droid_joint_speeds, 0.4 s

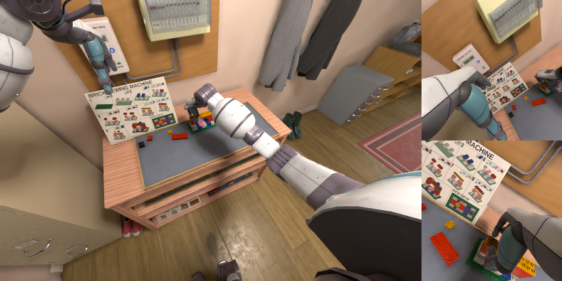R joints 52 24 -33 87 28 -69 23, 824 -146 871, 1 7 -100, 99 14 1, 15, tips 25 33 133, 26 81 135, 9 56 79. L joints 87 39 -49 115 52 -105 55, 688 129 1249, 0 0 -100, -100 0 0, 119, tips 22 14 152, 30 -130 154, 6 -130 154. Torso joints 528. Camera 150 -25 1497, 59 -21 -78, -33 -94 0

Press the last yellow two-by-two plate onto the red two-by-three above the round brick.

[0.04, 0.00, -0.04, 0.02, -0.06, -0.09, 0.00, 0.85, 0.000, -0.003, 0.000, -0.003, 0.006, 0.000, 0.000, -0.004, 0.030, 0.00, 0.00, 0.00, 0.00, 0.00, 0.00, 0.00, 0.00, 0.000, 0.000, 0.000, 0.000, 0.000, 0.000, 0.000, 0.000, 0.000, 0.000]
